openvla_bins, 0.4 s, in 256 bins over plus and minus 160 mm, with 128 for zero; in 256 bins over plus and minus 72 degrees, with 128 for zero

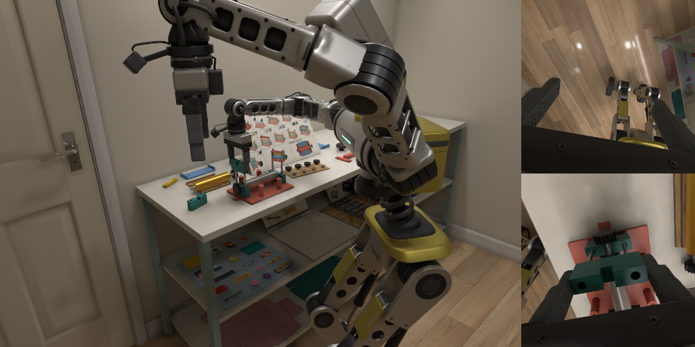R -79 -35 1371, 4 93 38, -64 -26 72, 79. L -99 -53 617, 5 92 38, -8 -38 92, 110. Base. Camera 622, -5 -92 -38

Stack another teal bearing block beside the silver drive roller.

129 149 137 128 128 128 154 128 128 128 128 128 128 255 128 128 128
